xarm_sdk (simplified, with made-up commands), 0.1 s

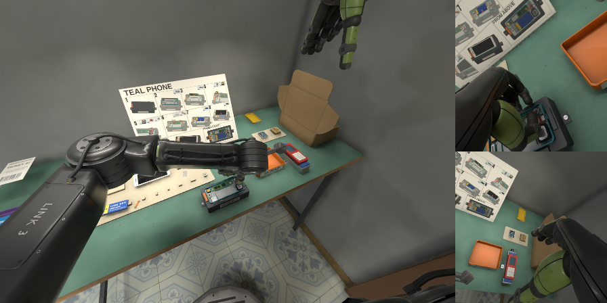R 421 -256 419, 0 0 -100, 100 0 0, 96, tips 15 -12 123, 21 106 124, 4 106 125, -13 107 122, -28 104 102. L 446 -97 44, -1 -1 -100, -96 -29 1, 4, tips 17 -33 107, 18 -59 108, 7 -43 70, -9 -41 62, -22 -40 56. Base. Head -10 42. Camera 104 -16 487, 73 -12 -67, -17 -99 0
right.set_servo_cartesian([421.0, -256.1, 418.9, -179.9, -0.1, 90.0])
right.set_gripper_position(850)
right.move_thumb(15.0, -12.0, 123.1)
right.move_index(21.1, 105.6, 124.2)
right.move_middle(3.9, 106.3, 125.3)
right.move_ring(-12.5, 106.7, 121.6)
right.move_little(-28.1, 104.4, 102.2)
left.set_servo_cartesian([445.9, -97.3, 43.8, 179.4, -0.5, -72.9])
left.set_gripper_position(32)
left.move_thumb(17.3, -32.6, 106.5)
left.move_index(18.2, -59.2, 107.6)
left.move_middle(6.6, -43.1, 69.6)
left.move_ring(-9.5, -40.9, 61.7)
left.move_little(-21.6, -40.2, 55.6)
base.move(0.0, 0.0, 0.0)
head.move(-9.5, 42.2)

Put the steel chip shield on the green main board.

right.set_servo_cartesian([420.9, -256.3, 418.9, -179.9, -0.1, 90.0])
left.set_servo_cartesian([444.9, -96.9, 51.1, 179.3, -0.5, -72.9])
left.set_gripper_position(34)
left.move_thumb(17.3, -33.6, 106.5)
left.move_index(17.5, -60.2, 107.6)
left.move_middle(6.6, -43.2, 72.7)
left.move_ring(-9.5, -40.9, 63.7)
left.move_little(-21.5, -40.2, 57.1)
base.move(0.0, 0.1, 0.0)
